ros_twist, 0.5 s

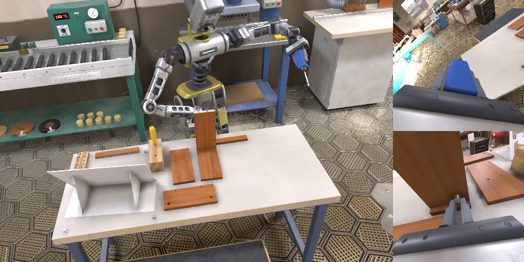R 389 -233 37, 86 -37 -35, -39 -92 0, 12. L 502 337 404, 82 -39 -41, -56 -51 -65, 42. Base. Camera 1621 -845 1194, -71 34 -62, 48 87 -7

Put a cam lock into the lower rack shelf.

right_twist: {linear: {x: 0.010, y: -0.005, z: -0.003}, angular: {x: 0.00, y: 0.00, z: 0.00}}
right_gripper: {position: 0.000}
left_twist: {linear: {x: 0.000, y: 0.000, z: 0.000}, angular: {x: 0.00, y: 0.00, z: 0.00}}
left_gripper: {position: 0.032}
cmd_vel: {linear: {x: 0.000, y: 0.000}, angular: {z: 0.000}}
